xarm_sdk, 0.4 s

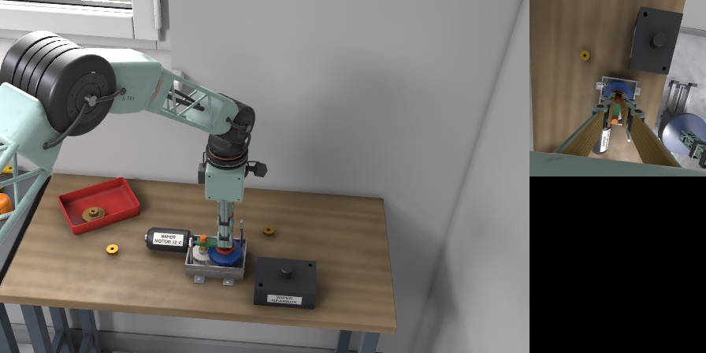R 811 -499 98, 0 0 -100, -100 0 0, 14. Camera -290 -601 1237, 76 1 -65, 6 -100 5
arm.set_servo_cartesian([811.2, -498.6, 97.6, 180.0, 0.1, -89.7])
arm.set_gripper_position(69)

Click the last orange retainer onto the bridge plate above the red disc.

arm.set_gripper_position(143)
